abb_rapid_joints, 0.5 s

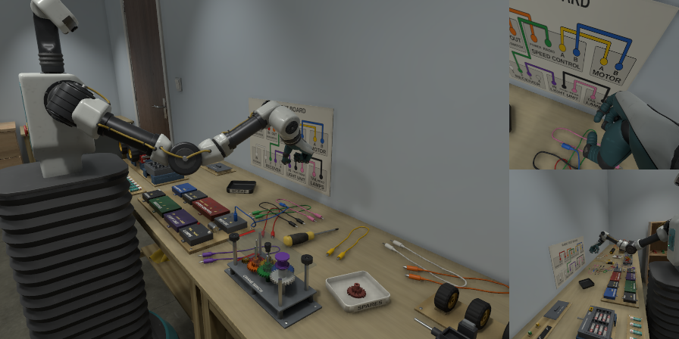R joints 53 26 66 44 -83 2, 651 -362 181, 0 40 -92, 100 -1 0, 8, tips 18 31 106, 18 63 108, 7 43 74, -10 40 66, -21 39 60. Torso joints 341. Base. Camera -92 -1241 533, 53 79 -31, 83 -56 -3
MoveAbsJ [52.8,25.9,65.5,44.0,-82.7,1.7], vmax, fine, tool0;
g_MoveTo 7.8;
Set_thumb [17.6,30.5,106.2];
Set_index [17.7,63.5,107.6];
Set_middle [6.5,43.3,74.2];
Set_ring [-9.8,40.2,66.1];
Set_little [-21.5,38.8,59.8];
Set_torso [340.6];
Set_base [0.0,0.0,0.0];

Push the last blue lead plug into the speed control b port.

MoveAbsJ [48.4,23.7,54.5,45.7,-70.0,-7.2], vmax, fine, tool0;
g_MoveTo 8.2;
Set_index [17.6,63.2,107.6];
Set_middle [6.5,43.4,74.5];
Set_ring [-10.0,40.1,65.9];
Set_little [-21.4,38.7,59.7];
Set_base [0.0,-0.1,0.0];
